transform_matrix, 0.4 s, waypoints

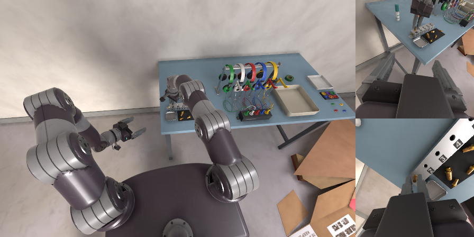R 636 -92 62, 14 2 -99, -71 -70 -12, 15. L 444 138 148, 56 -69 -45, -79 -62 -3, 94. Camera 12 -12 838, 53 -10 -84, -18 -98 0
right matrix: 0.690 -0.709 0.145 0.636 -0.718 -0.695 0.023 -0.092 0.084 -0.120 -0.989 0.062; gripper: 0.015
left matrix: 0.258 -0.785 0.563 0.444 -0.368 -0.618 -0.695 0.138 0.893 -0.027 -0.448 0.148; gripper: 0.094

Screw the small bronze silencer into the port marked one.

right matrix: 0.980 0.140 0.145 0.636 0.137 -0.990 0.025 -0.092 0.147 -0.004 -0.989 0.062
left matrix: 0.258 -0.785 0.562 0.444 -0.368 -0.618 -0.694 0.138 0.893 -0.028 -0.449 0.149
